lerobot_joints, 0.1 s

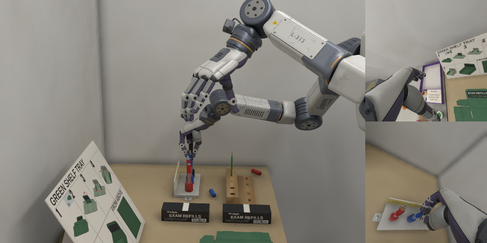R joints -18 44 29 104 24 -73 40, 401 -610 130, 1 -1 -100, 65 -76 1, 5, tips 15 35 124, 24 55 125, 6 56 125, -10 43 56, -22 41 51. L joints 91 12 -66 83 53 -98 61, 625 -8 452, 0 0 -100, -100 0 0, 96, tips 15 12 123, 21 -106 124, 4 -106 125, -13 -107 122, -28 -104 102. Torso joints 851. Base. Camera 1090 915 718, -38 -88 -27, -92 40 0
{"right_j1.pos": -17.7, "right_j2.pos": 43.6, "right_j3.pos": 29.0, "right_j4.pos": 103.5, "right_j5.pos": 24.0, "right_j6.pos": -73.0, "right_j7.pos": 40.2, "right_grip.pos": 5, "right_thumb_x.pos": 15.0, "right_thumb_y.pos": 35.0, "right_thumb_z.pos": 124.0, "right_index_x.pos": 24.4, "right_index_y.pos": 54.7, "right_index_z.pos": 125.1, "right_middle_x.pos": 6.5, "right_middle_y.pos": 55.7, "right_middle_z.pos": 124.6, "right_ring_x.pos": -10.4, "right_ring_y.pos": 42.6, "right_ring_z.pos": 55.9, "right_little_x.pos": -21.9, "right_little_y.pos": 41.4, "right_little_z.pos": 51.1, "left_j1.pos": 91.3, "left_j2.pos": 11.8, "left_j3.pos": -66.4, "left_j4.pos": 82.9, "left_j5.pos": 53.2, "left_j6.pos": -98.3, "left_j7.pos": 60.9, "left_grip.pos": 100, "left_thumb_x.pos": 15.1, "left_thumb_y.pos": 12.0, "left_thumb_z.pos": 123.1, "left_index_x.pos": 21.1, "left_index_y.pos": -105.7, "left_index_z.pos": 124.2, "left_middle_x.pos": 4.0, "left_middle_y.pos": -106.2, "left_middle_z.pos": 125.3, "left_ring_x.pos": -12.5, "left_ring_y.pos": -106.9, "left_ring_z.pos": 121.6, "left_little_x.pos": -28.1, "left_little_y.pos": -104.4, "left_little_z.pos": 102.2, "t1.pos": 851.5, "forward.pos": 0.0, "left.pos": 0.0, "turn_left.pos": 0.0}

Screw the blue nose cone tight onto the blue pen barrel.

{"right_j1.pos": -17.1, "right_j2.pos": 43.5, "right_j3.pos": 28.4, "right_j4.pos": 103.4, "right_j5.pos": 23.2, "right_j6.pos": -74.0, "right_j7.pos": 41.2, "right_grip.pos": 12, "right_thumb_x.pos": 15.0, "right_thumb_y.pos": 31.0, "right_thumb_z.pos": 124.0, "right_index_x.pos": 24.4, "right_index_y.pos": 58.7, "right_index_z.pos": 125.2, "right_middle_x.pos": 6.5, "right_middle_y.pos": 59.7, "right_middle_z.pos": 124.6, "right_ring_x.pos": -10.2, "right_ring_y.pos": 42.5, "right_ring_z.pos": 56.0, "right_little_x.pos": -21.5, "right_little_y.pos": 41.4, "right_little_z.pos": 51.1, "left_j1.pos": 91.3, "left_j2.pos": 11.8, "left_j3.pos": -66.3, "left_j4.pos": 82.9, "left_j5.pos": 53.2, "left_j6.pos": -98.3, "left_j7.pos": 60.9, "left_grip.pos": 100, "left_thumb_x.pos": 15.1, "left_thumb_y.pos": 12.0, "left_thumb_z.pos": 123.1, "left_index_x.pos": 21.1, "left_index_y.pos": -105.7, "left_index_z.pos": 124.2, "left_middle_x.pos": 4.0, "left_middle_y.pos": -106.2, "left_middle_z.pos": 125.3, "left_ring_x.pos": -12.5, "left_ring_y.pos": -106.9, "left_ring_z.pos": 121.6, "left_little_x.pos": -28.1, "left_little_y.pos": -104.4, "left_little_z.pos": 102.2, "t1.pos": 851.4, "forward.pos": 0.0, "left.pos": 0.1, "turn_left.pos": 0.0}
